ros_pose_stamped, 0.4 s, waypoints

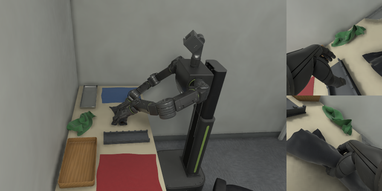R 533 -93 18, 2 13 -99, 100 1 2, 31, tips 14 20 104, 18 62 105, 4 64 105, -11 66 102, -23 62 92. L 557 104 119, 13 -15 -98, -99 0 -14, 60, tips 13 -3 104, 18 -76 106, 3 -76 105, -10 -76 102, -24 -77 91. Base. Camera 636 1297 1069, -16 -84 -52, -99 14 7
right_pose: {position: {x: 0.5330, y: -0.0927, z: 0.0184}, orientation: {x: -0.703, y: -0.708, z: -0.056, w: 0.039}}
right_gripper: {position: 0.0307}
right_thumb: {thumb_x: 0.0136, thumb_y: 0.0196, thumb_z: 0.1035}
right_index: {index_x: 0.0178, index_y: 0.0621, index_z: 0.1051}
right_middle: {middle_x: 0.0036, middle_y: 0.0637, middle_z: 0.1046}
right_ring: {ring_x: -0.0106, ring_y: 0.0656, ring_z: 0.1023}
right_little: {little_x: -0.0234, little_y: 0.0618, little_z: 0.0917}
left_pose: {position: {x: 0.5570, y: 0.1044, z: 0.1192}, orientation: {x: 0.700, y: -0.707, z: 0.100, w: 0.004}}
left_gripper: {position: 0.0605}
left_thumb: {thumb_x: 0.0128, thumb_y: -0.0030, thumb_z: 0.1043}
left_index: {index_x: 0.0177, index_y: -0.0760, index_z: 0.1056}
left_middle: {middle_x: 0.0030, middle_y: -0.0760, middle_z: 0.1052}
left_ring: {ring_x: -0.0103, ring_y: -0.0762, ring_z: 0.1019}
left_little: {little_x: -0.0235, little_y: -0.0765, little_z: 0.0912}
base: {forward: 0.0000, left: 0.0000, turn_left: 0.000}

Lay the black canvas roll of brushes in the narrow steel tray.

right_pose: {position: {x: 0.5355, y: -0.0924, z: 0.0309}, orientation: {x: -0.703, y: -0.708, z: -0.056, w: 0.039}}
right_gripper: {position: 0.0092}
right_thumb: {thumb_x: 0.0139, thumb_y: 0.0334, thumb_z: 0.1013}
right_index: {index_x: 0.0177, index_y: 0.0522, index_z: 0.1037}
right_middle: {middle_x: 0.0036, middle_y: 0.0573, middle_z: 0.1044}
right_ring: {ring_x: -0.0106, ring_y: 0.0636, ring_z: 0.1023}
right_little: {little_x: -0.0234, little_y: 0.0576, little_z: 0.0917}
left_pose: {position: {x: 0.5570, y: 0.1043, z: 0.1192}, orientation: {x: 0.700, y: -0.707, z: 0.100, w: 0.004}}
left_gripper: {position: 0.0602}
left_thumb: {thumb_x: 0.0129, thumb_y: -0.0028, thumb_z: 0.1043}
left_middle: {middle_x: 0.0030, middle_y: -0.0763, middle_z: 0.1051}
left_ring: {ring_x: -0.0103, ring_y: -0.0764, ring_z: 0.1022}
left_little: {little_x: -0.0235, little_y: -0.0771, little_z: 0.0910}
base: {forward: 0.0000, left: 0.0001, turn_left: 0.000}
